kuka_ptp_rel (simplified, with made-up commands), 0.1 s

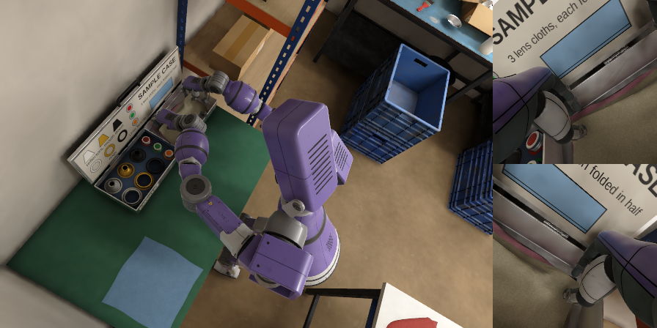R joints 57 40 -16 84 33 -68 13, 612 -365 53, 5 -4 -100, 100 -8 5, 12, tips 15 28 124, 15 66 125, 6 43 74, -10 40 66. L joints 99 -14 -97 49 -150 61 -100, 624 -184 53, 20 -1 -98, -98 8 -21, 24, tips 15 -27 124, 21 -66 126, 4 -66 125, -13 -66 121. Torso joints 441. Base. Camera 285 356 1175, -4 -45 -89, -87 -42 25

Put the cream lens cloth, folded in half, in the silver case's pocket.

R: PTP_REL {A1 0.97, A2 0.09, A3 -0.04, A4 0.16, A5 0.61, A6 -1.63, A7 -0.04}
R: GRIP(12.2)
L: PTP_REL {A1 0.66, A2 0.58, A3 0.78, A4 1.32, A5 1.28, A6 0.96, A7 -0.54}
L: GRIP(23.5)
